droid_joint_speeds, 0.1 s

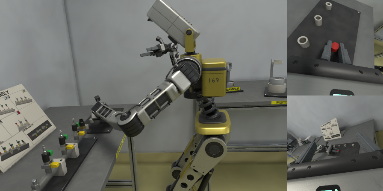R joints 13 41 51 134 -79 82 13, 351 -305 348, 77 63 -7, 58 -74 -34, 110. L joints 51 38 -63 89 -84 42 -45, 523 44 18, 27 -79 -55, -95 -32 0, 20. Torso joints 386. Base. Camera -28 1153 472, 26 -93 -27, -96 -25 -7

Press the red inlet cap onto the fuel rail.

[0.00, 0.00, 0.00, 0.00, 0.00, 0.00, 0.00, 0.00, 0.00, 0.00, 0.00, 0.00, 0.00, 0.00, 0.00, 1.00, 0.000, 0.000, 0.000, 0.00]
